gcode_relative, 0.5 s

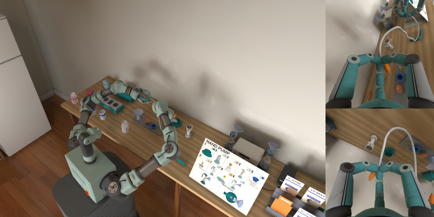R 611 -85 275, 53 5 -85, -9 100 1, 0, tips 0 -13 132, 5 3 135, -5 2 134. L 620 137 316, 54 -76 -36, -83 -56 -7, 0, tips 0 13 132, 6 -2 134, -4 -3 134. Base. Camera -306 -902 1468, 53 52 -67, 71 -70 1

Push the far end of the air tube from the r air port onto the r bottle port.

T1 G91 G1 X0.0 Y0.0 Z0.0 A0.0 B0.0 C0.0 S5.7
T2 G91 G1 X0.0 Y0.0 Z0.0 A0.0 B0.0 C0.0 S5.8
